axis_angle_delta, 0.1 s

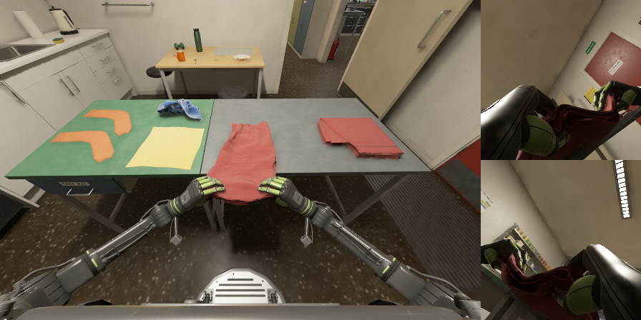R 405 -79 831, 47 84 -26, 2 29 96, 0, tips 15 42 123, 21 56 126, 4 55 125, -13 49 122, -28 51 109. L 404 69 831, 45 -85 -26, -2 29 -96, 2, tips 15 -39 123, 21 -56 125, 4 -56 125, -12 -51 122, -28 -52 109. Base. Head 0 48. Camera 100 0 1328, 67 0 -74, 0 -100 0

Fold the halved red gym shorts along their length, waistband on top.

right position: -1.2 0.0 1.1; rotation: 0.19 0.98 -0.09 5.5; thumb: 0.3 1.8 -0.8; index: -0.1 -1.3 -0.5; middle: 0.1 -0.5 -0.2; ring: 0.0 0.0 0.0; little: 0.0 0.0 0.0
left position: -1.2 0.0 1.1; rotation: -0.08 0.99 0.10 5.4; gripper: 0.0; thumb: 0.3 -1.9 -0.8; index: 0.0 1.2 -0.5; middle: 0.1 0.5 -0.2; ring: 0.0 0.0 0.0; little: 0.0 0.0 0.0
base: 0.0 0.0 0.0
